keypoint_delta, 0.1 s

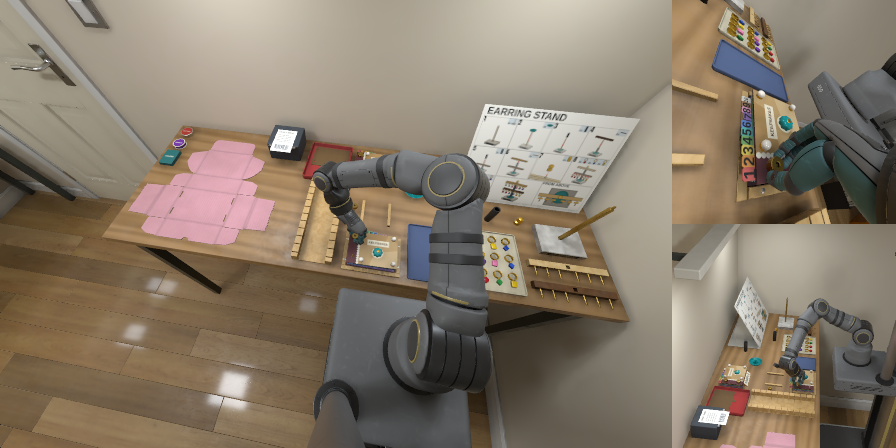R 59 667 346, 0 100 0, 64 0 -76, 14, tips 12 24 104, 18 52 106, 3 49 105. Base. Head 9 60. Camera 709, 0 86 50, 100 0 0

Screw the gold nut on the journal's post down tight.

R500500500522501494480501506t502510497i500492498m500497499 B500500500
